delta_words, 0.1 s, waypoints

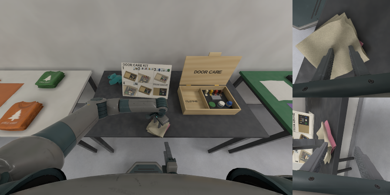R 129 742 155, 0 50 86, 0 86 -50, 69. L 83 745 327, 0 100 1, -57 0 82, 39. Base. Head 0 52. Camera 771, 0 79 62, 100 0 0

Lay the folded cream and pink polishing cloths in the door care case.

R right 1 away 1 L left 1 down 1 near 5 cw 13 close 1 B500500500 E501500
